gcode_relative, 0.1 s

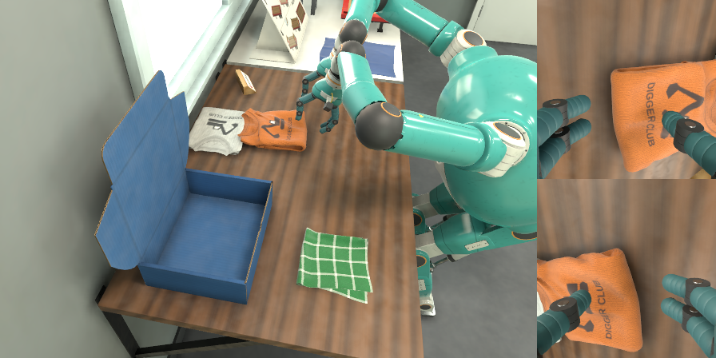R 525 -58 106, 34 0 -94, -94 -1 -34, 61, tips 0 -40 146, 12 39 147, -12 38 147. L 525 59 105, 34 0 -94, 94 0 34, 62, tips 0 40 145, 12 -39 147, -12 -39 147. Base. Camera 480 1001 825, 12 -68 -72, -98 -19 1

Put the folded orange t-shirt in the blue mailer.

T1 G91 G1 X0.0 Y0.0 Z0.0 A0.0 B0.0 C0.0 S61.8
T2 G91 G1 X0.0 Y0.0 Z0.0 A0.0 B0.0 C0.0 S62.4
M100 (base) 0.8 -3.9 0.0
